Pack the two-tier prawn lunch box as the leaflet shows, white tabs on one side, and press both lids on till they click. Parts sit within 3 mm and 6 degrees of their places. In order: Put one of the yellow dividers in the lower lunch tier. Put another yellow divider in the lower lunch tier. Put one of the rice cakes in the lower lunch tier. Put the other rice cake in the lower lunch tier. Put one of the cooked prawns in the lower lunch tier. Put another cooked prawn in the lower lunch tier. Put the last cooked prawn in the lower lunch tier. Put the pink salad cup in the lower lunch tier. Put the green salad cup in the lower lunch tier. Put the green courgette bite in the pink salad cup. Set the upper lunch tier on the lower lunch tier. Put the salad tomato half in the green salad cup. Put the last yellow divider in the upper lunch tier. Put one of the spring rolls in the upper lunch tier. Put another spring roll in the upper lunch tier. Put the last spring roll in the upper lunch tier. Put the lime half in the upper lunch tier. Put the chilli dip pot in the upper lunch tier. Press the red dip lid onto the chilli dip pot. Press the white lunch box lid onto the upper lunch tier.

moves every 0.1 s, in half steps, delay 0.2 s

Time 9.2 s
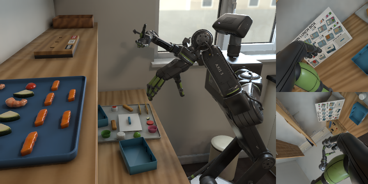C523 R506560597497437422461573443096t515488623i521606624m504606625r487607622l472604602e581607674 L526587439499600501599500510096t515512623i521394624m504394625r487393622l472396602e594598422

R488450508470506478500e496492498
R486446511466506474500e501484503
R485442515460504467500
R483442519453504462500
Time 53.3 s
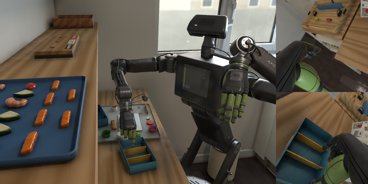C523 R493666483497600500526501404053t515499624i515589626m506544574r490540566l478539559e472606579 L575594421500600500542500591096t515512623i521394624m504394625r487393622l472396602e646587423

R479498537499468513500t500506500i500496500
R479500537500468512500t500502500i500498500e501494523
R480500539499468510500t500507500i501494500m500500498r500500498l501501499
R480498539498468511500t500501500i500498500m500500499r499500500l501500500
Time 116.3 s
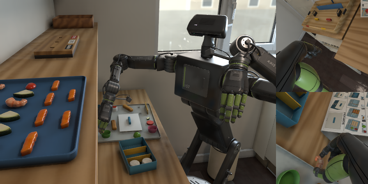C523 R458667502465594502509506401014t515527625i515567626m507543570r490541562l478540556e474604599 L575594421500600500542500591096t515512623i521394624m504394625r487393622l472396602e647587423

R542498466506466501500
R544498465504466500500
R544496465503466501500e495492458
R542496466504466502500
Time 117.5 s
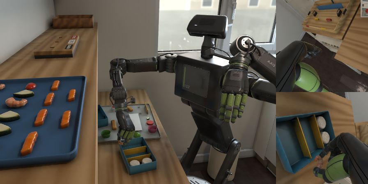C523 R485666478465593485574517435014t515527625i515567626m507543570r490541562l478540556e473604574 L575594421500600500542500591096t515512623i521394624m504394625r487393622l472396602e646587423

R530514476501476502500
R519524485499484503500
R511518495
R504506502500498500500
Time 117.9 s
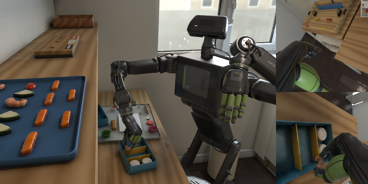C523 R493669471467592479586521453014t515527625i515567626m507543570r490541562l478540556e475606563 L575594421500600500542500591096t515512623i521394624m504394625r487393622l472396602e646588423

hold
hold
hold
hold
R499498503
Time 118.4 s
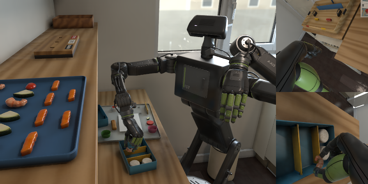C523 R493670471467592479586521454014t515527625i515567626m507543570r490541562l478540556e475606562 L575594421500600500542500591096t515512623i521394624m504394625r487393622l472396602e646588423

R498498504
hold
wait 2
R497514502500498500500
R493530504
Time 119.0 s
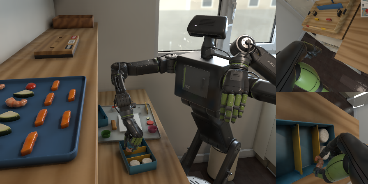C523 R493670471467592479586521454014t515527625i515567626m507543570r490541562l478540556e475607562 L575594421500600500542500591096t515512623i521394624m504394625r487393622l472396602e646588423

R496540505500498500500
R498540504
R501530502
R501520502
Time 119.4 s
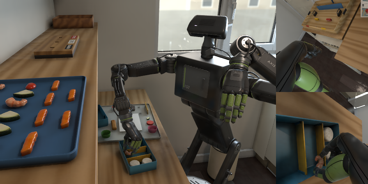C523 R492677471467592479587521455013t515527625i515567626m507543570r490541562l478540556e475611562 L575594421500600500542500591096t515512623i521394624m504394625r487393622l472396602e646588423

R499516503
R500512504
R499506503
hold
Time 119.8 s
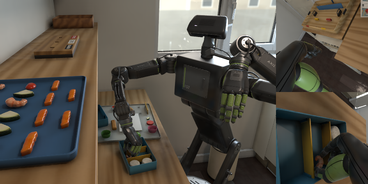C523 R492682471467592479587521455013t515527625i515567626m507543570r490541562l478540556e476614562 L575594421500600500542500591096t515512623i521394624m504394625r487393622l472396602e646588423

hold
R499498503
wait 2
Rt500502499i500497499
Rt499500500i500499500
Rt500498500i500502500
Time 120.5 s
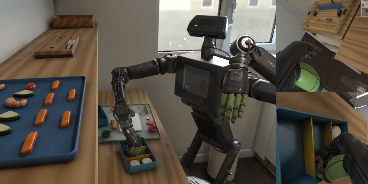C523 R492682471467592479587521455013t515527625i515567626m507543570r490541562l478540556e476614561 L575594421500600500542500591096t515512623i521394624m504394625r487393622l472396602e646588423

Rt500497500i500503500
hold
hold
Rt500496500
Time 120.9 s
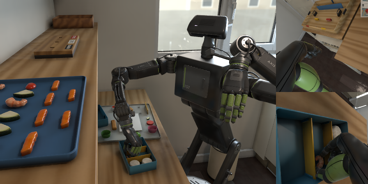C523 R492682471467592479587521455015t515527624i515569626m507544570r490541562l478540556e476614561 L575594421500600500542500591096t515512623i521394624m504394625r487393622l472396602e646588423

hold
Rt500495501
Ri500502500
Rt500494501
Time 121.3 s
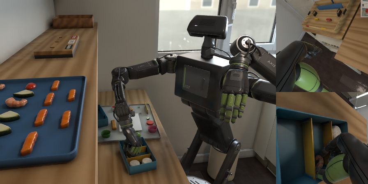C523 R492682471467592479587521455015t515527624i515570626m507544570r490541562l478540556e476614561 L575594421500600500542500591096t515512623i521394624m504394625r487393622l472396602e646588423

R499488503t500494501
R499470503e497476499
R499452503t500495501e497472502
R501446502i500499500e497474502
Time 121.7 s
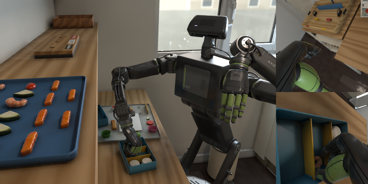C523 R492681471467592479587521455019t515524625i515571626m507544570r490541562l478540556e475611562 L575594421500600500542500591096t515512623i521394624m504394625r487393622l472396602e646587423

R502448503t499498500
R502452503t499501500m500500501r500500501l500500501
R501462502t499504499i500498500m500500502r500500502
R499482503t500504499l501499502
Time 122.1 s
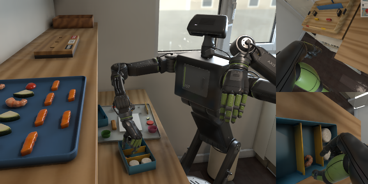C523 R492670471467592478587521455022t515520625i515571626m507544570r490541562l478540556e475606563 L575594421500600500542500591096t515512623i521394624m504394625r487393622l472396602e647587423

Rt500503499m499500502r500500502l501499502
Rt500502500i500499500m499500502
Rt500501500m500500502r500499501l500500501
R494494513500504500500t500497500i500503500r500499501
